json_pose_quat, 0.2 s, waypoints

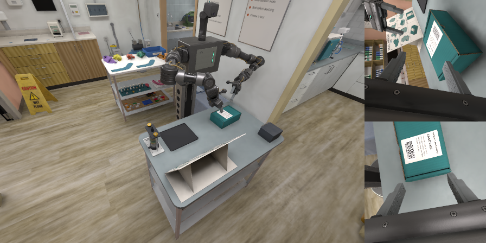R 510 -162 996, -2 50 -87, 100 3 0, 80. L 423 93 981, 43 -84 -34, 0 37 -93, 70. Base. Camera 1120 -905 1659, -61 43 -66, 54 84 4
{"right": {"position": [0.510, -0.162, 0.996], "rotation": [0.186, -0.672, -0.694, -0.178], "gripper": 0.080}, "left": {"position": [0.423, 0.093, 0.981], "rotation": [0.183, -0.126, 0.809, -0.545], "gripper": 0.070}, "base": [0.000, 0.000, 0.000]}

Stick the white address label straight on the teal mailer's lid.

{"done": true}
